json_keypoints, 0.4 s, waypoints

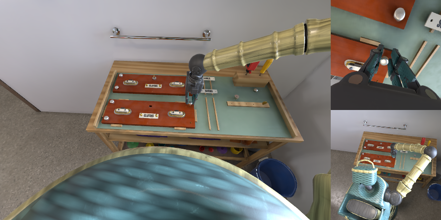R 646 -6 69, -1 1 -100, 16 -99 -2, 22. Base. Camera 120 16 696, 55 13 -82, 22 -97 0
{"arm": {"points": [647.7, -7.9, 189.1, 643.0, 14.6, 69.4, 649.7, -27.1, 68.8]}, "base": [0.0, 0.0, 0.000]}

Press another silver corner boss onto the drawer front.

{"arm": {"points": [647.6, -9.0, 186.0, 644.7, 2.5, 66.2, 647.9, -17.2, 65.9]}}
